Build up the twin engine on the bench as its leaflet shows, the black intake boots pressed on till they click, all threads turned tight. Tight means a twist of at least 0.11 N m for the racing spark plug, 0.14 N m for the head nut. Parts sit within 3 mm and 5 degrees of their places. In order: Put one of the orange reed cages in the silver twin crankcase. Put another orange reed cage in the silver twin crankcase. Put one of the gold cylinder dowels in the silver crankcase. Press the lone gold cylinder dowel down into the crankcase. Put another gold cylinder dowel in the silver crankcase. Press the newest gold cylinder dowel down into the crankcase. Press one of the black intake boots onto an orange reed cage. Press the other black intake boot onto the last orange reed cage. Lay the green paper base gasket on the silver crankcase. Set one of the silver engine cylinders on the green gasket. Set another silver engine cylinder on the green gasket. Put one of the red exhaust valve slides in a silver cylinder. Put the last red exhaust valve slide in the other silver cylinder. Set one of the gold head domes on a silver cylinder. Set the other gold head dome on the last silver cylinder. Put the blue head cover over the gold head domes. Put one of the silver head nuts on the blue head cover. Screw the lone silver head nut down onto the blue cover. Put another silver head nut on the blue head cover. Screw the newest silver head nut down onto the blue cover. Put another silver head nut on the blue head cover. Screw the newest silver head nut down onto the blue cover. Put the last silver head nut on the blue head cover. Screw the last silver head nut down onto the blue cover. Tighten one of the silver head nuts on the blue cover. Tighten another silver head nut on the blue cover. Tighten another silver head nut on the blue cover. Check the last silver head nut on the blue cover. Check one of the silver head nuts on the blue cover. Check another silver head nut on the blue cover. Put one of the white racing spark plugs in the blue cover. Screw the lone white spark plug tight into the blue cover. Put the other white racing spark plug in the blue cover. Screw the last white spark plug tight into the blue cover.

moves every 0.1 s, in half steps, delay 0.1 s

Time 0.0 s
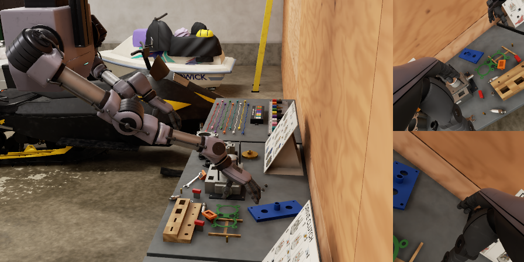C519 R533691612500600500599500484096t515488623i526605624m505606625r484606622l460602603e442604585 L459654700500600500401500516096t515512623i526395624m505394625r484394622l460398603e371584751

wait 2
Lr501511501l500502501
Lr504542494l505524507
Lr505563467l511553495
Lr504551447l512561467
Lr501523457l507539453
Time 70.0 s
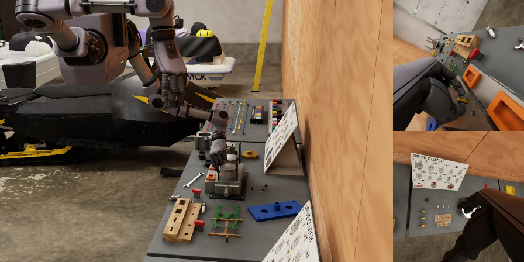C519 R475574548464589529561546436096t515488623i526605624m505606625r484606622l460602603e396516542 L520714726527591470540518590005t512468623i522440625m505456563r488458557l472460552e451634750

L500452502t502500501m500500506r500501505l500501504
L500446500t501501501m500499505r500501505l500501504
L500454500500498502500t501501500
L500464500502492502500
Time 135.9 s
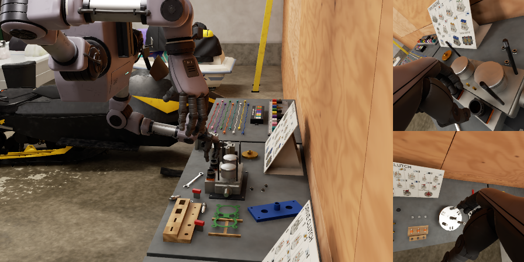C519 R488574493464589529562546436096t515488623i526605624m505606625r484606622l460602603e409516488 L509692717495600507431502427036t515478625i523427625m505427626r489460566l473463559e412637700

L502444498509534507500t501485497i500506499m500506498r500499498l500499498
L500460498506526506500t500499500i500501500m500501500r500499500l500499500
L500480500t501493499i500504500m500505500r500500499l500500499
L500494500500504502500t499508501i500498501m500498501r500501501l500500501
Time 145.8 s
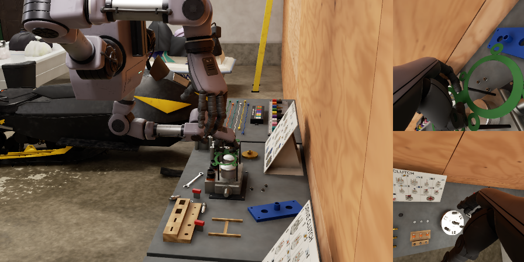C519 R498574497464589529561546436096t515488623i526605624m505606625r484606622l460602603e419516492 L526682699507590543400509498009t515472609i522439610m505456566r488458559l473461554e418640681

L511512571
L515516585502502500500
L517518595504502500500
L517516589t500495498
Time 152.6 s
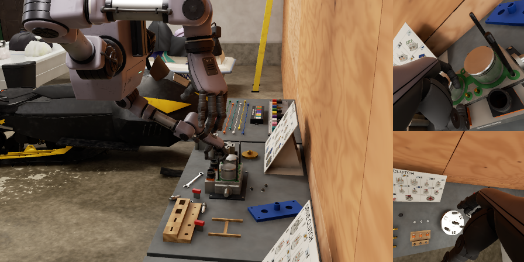C519 R498574497464589529561546436096t515488623i526605624m505606625r484606622l460602603e419516492 L515704731500599514400500495018t516476608i523431610m505456574r489460566l473462559e417624726

L500404502t500511504i501490504
L500408500t500511508i501490508
L500426500t499511512i500491512
L500460498t500509512i501490512
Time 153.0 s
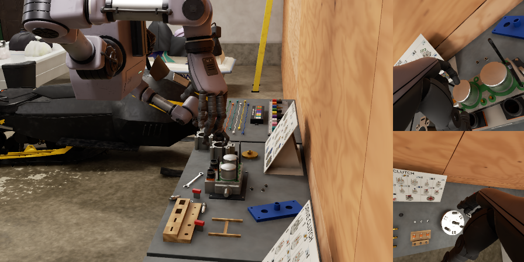C519 R498574497464589529561546436096t515488623i526605624m505606625r484606622l460602603e419516492 L515685732500599514400500495037t516489614i524418616m505456574r489460566l473462559e417609742

Lt500511508i501489508
L500500498t500511503i501489503
Lt500510501i501490501
Lt500509499i501490499
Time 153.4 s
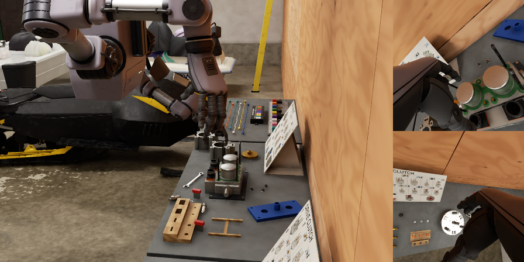C519 R498574497464589529561546436096t515488623i526605624m505606625r484606622l460602603e419516492 L515682731500599514400500495058t515503624i525404626m505456574r489460566l473462559e419602747

Lt500508499
hold
hold
Lm500500501
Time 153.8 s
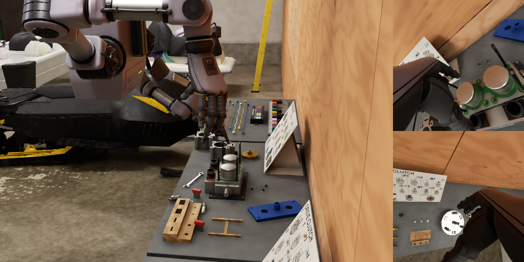C519 R498574497464589529561546436096t515488623i526605624m505606625r484606622l460602603e419516492 L515682731500599514400500495071t515512623i526396625m505456574r489460566l473462559e419602747

Li500499500m500499514
Lm500483537
Lm500460547
Lm500447535
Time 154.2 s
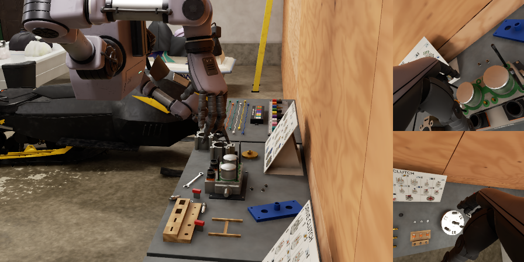C519 R498574497464589529561546436096t515488623i526605624m505606625r484606622l460602603e419516492 L515682731499599514400500495075t515512622i526395625m505450601r489460566l473462559e419602747

Lm500457515
Lm500473502
Lm500487500
hold
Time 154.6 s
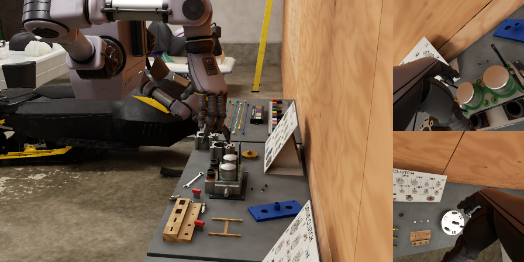C519 R498574497464589529561546436096t515488623i526605624m505606625r484606622l460602603e419516492 L515682731500599514400500495096t515512623i526395624m505397626r489460566l473462559e419602747

Lt500501500m500498500
hold
B499502500
B497509500
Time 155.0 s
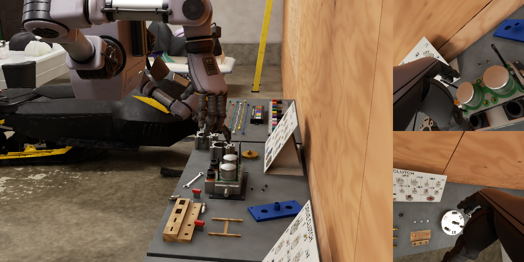C519 R498574497464589529561546436096t515488623i526605624m505606625r484606622l460602603e419516492 L515682731500599514400500495096t515513623i526395624m505394626r489460566l473462559e419602747

B495520500
L500498504 B492531500
B490540500
B487549500
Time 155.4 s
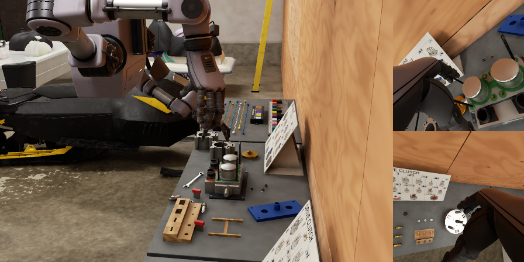C519 R497573506464589529561546436096t515488623i526605624m505606625r484606622l460602603e419516499 L514682741500599514400500495096t515512623i526395624m505394626r489460566l473462559e419602755

B485554499
B484559499
B483564500
B483566500
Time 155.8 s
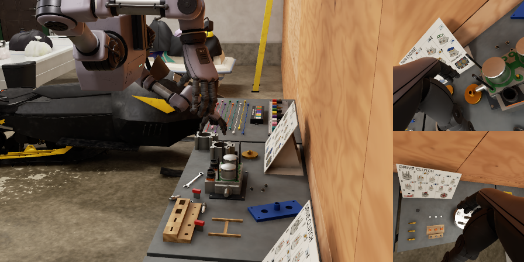C519 R495574531465589529561546435096t515488623i526605624m505606625r484606622l460602603e416516523 L512682766499599514400500495096t515512623i526395624m505394626r489460566l473462559e416602778

B482568500
B482566499
B483563500
B484559500
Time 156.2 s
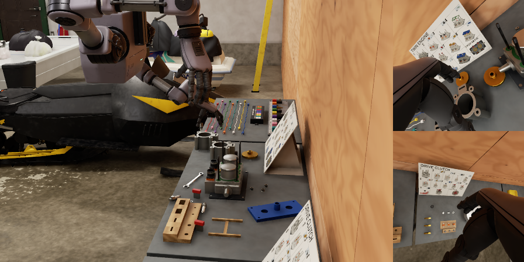C519 R491574560465589529561546435096t515488623i526605624m505606625r484606622l460602603e413516552 L509682795500599514400500495096t515512623i526395624m505394626r489460566l473462559e414602808

B486553500
B488546499
B490538499
B493528500
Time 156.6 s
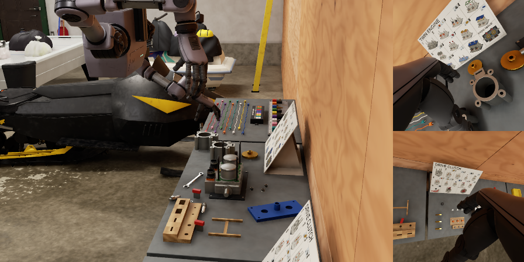C519 R489574585465589529561546435096t515488623i526605624m505606625r484606622l460602603e410516580 L507682820500599514400500495096t515512623i526395624m505394626r489460566l473462559e411602836

B495519500
B498508500
hold
hold
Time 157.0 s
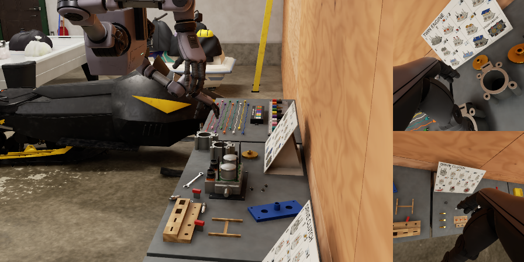C519 R489574590465589529561546435096t515488623i526605624m505606625r484606622l460602603e410516585 L506682825500599514400500495096t515512623i526395624m505394626r489460566l473462559e411602841

hold
hold
hold
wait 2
L500506506500490500500
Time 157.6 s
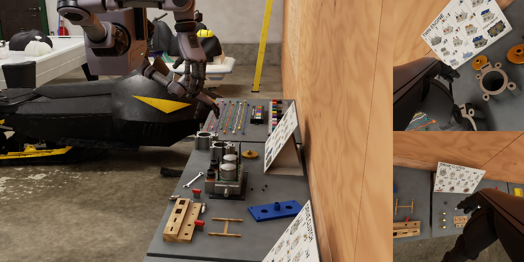C519 R489574589465589529561546435096t515488623i526605624m505606625r484606622l460602603e410516585 L506682824500599514400500495096t515512623i526395624m505394626r489460566l473462559e411602841

L501514516498478500500
L500526526496464498500
L501534538496452496500
L501540544494438496500
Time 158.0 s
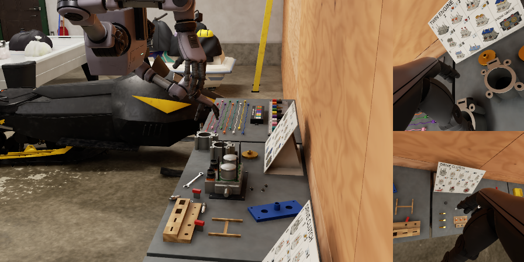C519 R489574590465589529561546435096t515488623i526605624m505606625r484606622l460602603e410516585 L506686829498599511403501476096t515512623i526395624m505394626r489460566l473462559e410607837

L502542548494434496500
L502544550496432496500
L500546550496430496500
L500548550496430496500
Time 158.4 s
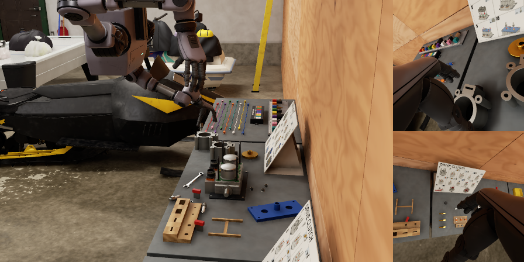C519 R489574590465589529561546435096t515488623i526605624m505606625r484606622l460602603e410516585 L507695839496600505426501433096t515512623i526395624m505394626r489460566l473462559e412618827

L500544548498434494500
L500542546498436494500
L501534538498446496500
L500526530500458498500
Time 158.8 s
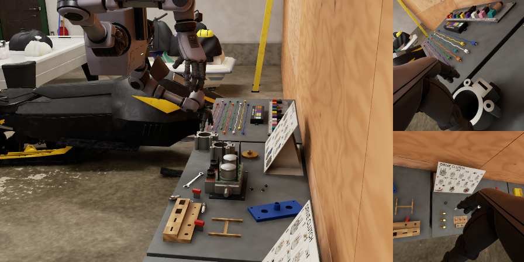C519 R489574589465589529561546435096t515488623i526605624m505606625r484606622l460602603e410516585 L507704848499600500465500406096t515512623i526395624m505394626r489460566l473462559e420627819

L500518522500470498500
L499512512
hold
L500500500502500500500
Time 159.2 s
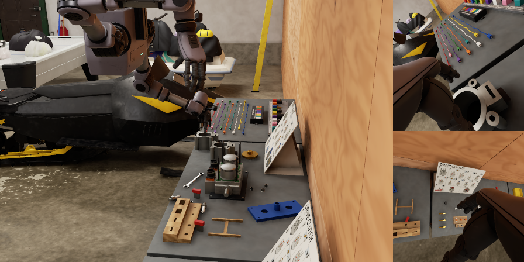C519 R489574590465589529561546435096t515488623i526605624m505606625r484606622l460602603e410516585 L507708852500600499483499401096t515512623i526395624m505394626r489460566l473462559e426630816

hold
hold
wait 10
L500516498
L498532498
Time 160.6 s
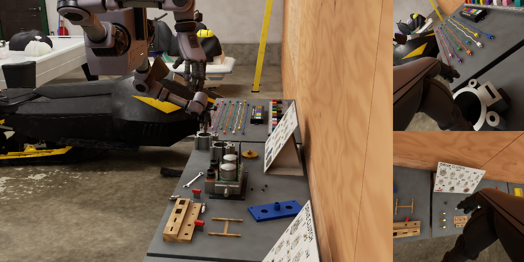C519 R489574590465589529561546435096t515488623i526605624m505606625r484606622l460602603e410516585 L507708852500600500483500401096t515512623i526395624m505394626r489460566l473462559e426630816

L498536496
L500534500t500494502i500504501m500502500
L500532500t500490502i499507501m500505500
L500530500t500489501i499510501m500508500
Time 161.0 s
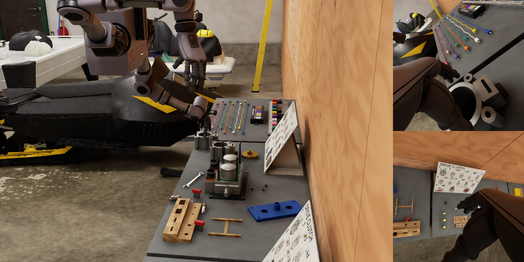C519 R489574590465589529561546435096t515488623i526605624m505606625r484606622l460602603e410516585 L506715852500600500483500401096t515511623i526396625m505394626r489460566l473462559e429632812

L498520498t500489500i499510500m500510500
Lt500502500i500504500m500511500
Lt500491501i500503500m500504500
Lt501468501i499512502m500513500r500500498l500500498
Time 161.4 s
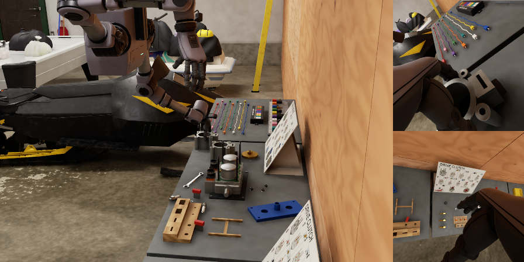C519 R489574590465589529561546435096t515488623i526605624m505606625r484606622l460602603e410516585 L506719852500600500483500401086t515505624i525405625m505401625r489460566l473462559e430634810

Lt503445494i498522501m500521499r500500497
L500500502t503443491i498526500m500527497r500500497l500500497
Lt504444490i498527499m500529497r500500497
Li498527499r500500497l500500498
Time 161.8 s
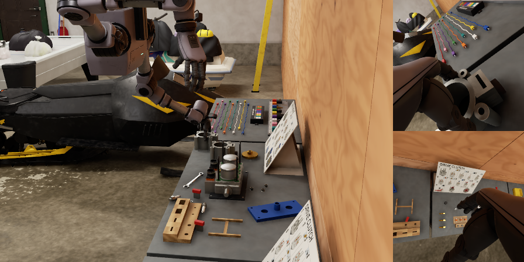C519 R489574589465589529561546435096t515488623i526605624m505606625r484606622l460602603e410516585 L506719851500600500483500401082t514501625i525406626m505401625r489460563l473462557e430634809

L500496502i498527499r500500497l500500498
L500480502i498527499r500500497l500500498
L500460504
L504438506500500500500t506446490r500499497l500499498
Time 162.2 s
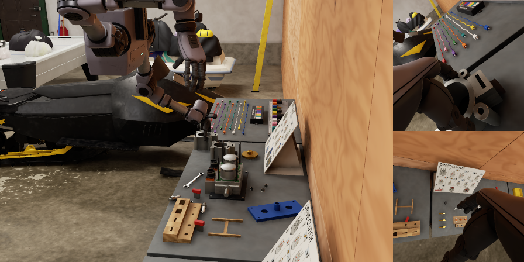C519 R489574589465589529561546435096t515488623i526605624m505606625r484606622l460602603e410516585 L506718851500600500483500401081t514500625i525406626m505400625r489460560l473462555e430634810

L506416504
L504402502
L502398504m500530496r500499499l500499498
L504410504
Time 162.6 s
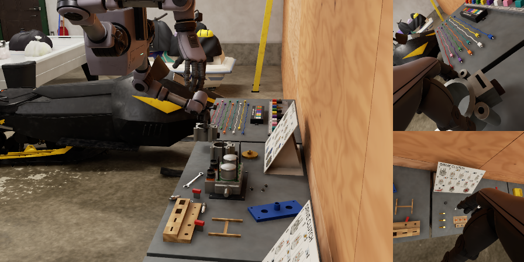C519 R489574589465589529561546435096t515488623i526605624m505606625r484606622l460602603e410516585 L506704851500600500483500401081t515500625i525406626m505400625r488459557l473461553e424628819

L504428502500500500500
L502460500
hold
hold
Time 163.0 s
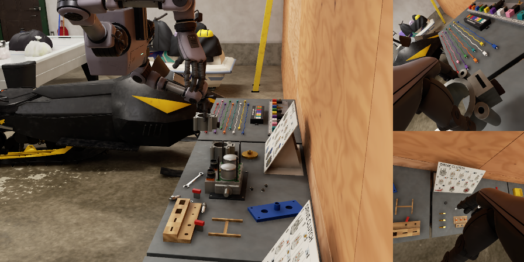C519 R489574589465589529561546435096t515488623i526605624m505606625r484606622l460602603e410516585 L506690852500600500483500401081t515499625i525406626m505400625r488458556l472461551e422620828

hold
B500499500
B501494500
B501485500
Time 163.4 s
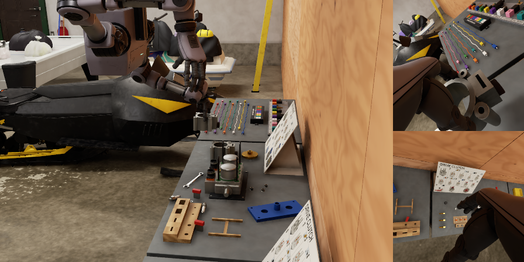C519 R489574589465589529561546435096t515488623i526605624m505606625r484606622l460602603e410516585 L506690851500600500483500401081t515499625i525406626m505400625r488458556l472461551e422620828

B502473500
B503463500
B504453500
B504445500
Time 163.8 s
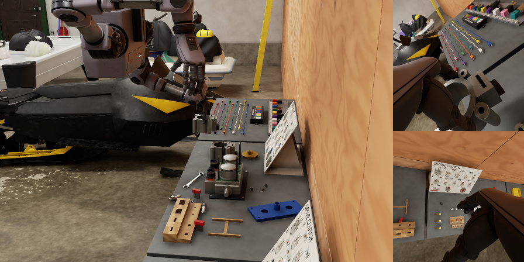C519 R488574577465589529561546435096t515488623i526605624m505606625r484606622l460602603e409516575 L505690839500600500483500401081t515499625i525406626m505400625r488458556l472461551e421620818

L502494500 B504439500
B505434500
B505434500
B505432500
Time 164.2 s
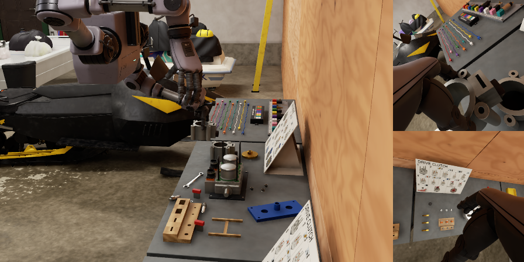C519 R485574550465589529561546435096t515488623i526605624m505606625r484606622l460602603e407516550 L503690813500600500483500401081t515499625i525406626m505400625r488458556l472461551e419620793

B505434500
B505438500
B504443500
B504450499
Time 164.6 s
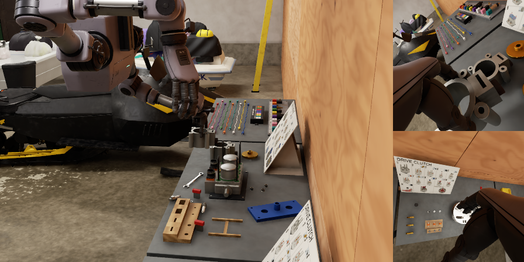C519 R483574522465589529561546435096t515488623i526605624m505606625r484606622l460602603e404516521 L500690785500600500483500401081t515499625i525406626m505400625r488458556l472461551e417620765

B503459499
B502468500
B502478500
B501490500
